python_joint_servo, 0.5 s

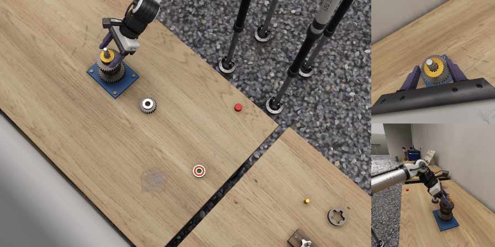R joints 85 79 -87 116 49 -71 -127, 772 -247 153, 62 -22 -75, -33 -94 0, 66. Torso joints 670. Base. Camera 1119 390 1528, -24 -20 -95, -69 72 2
arm.servo_j([1.481, 1.377, -1.526, 2.025, 0.852, -1.233, -2.213])
arm.gripper.move(0.066)
torso.move(0.670)
base.move(0.000, 0.000, 0.000)

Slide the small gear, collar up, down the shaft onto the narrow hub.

arm.servo_j([1.430, 1.385, -1.513, 2.197, 0.821, -1.356, -2.064])
arm.gripper.move(0.086)
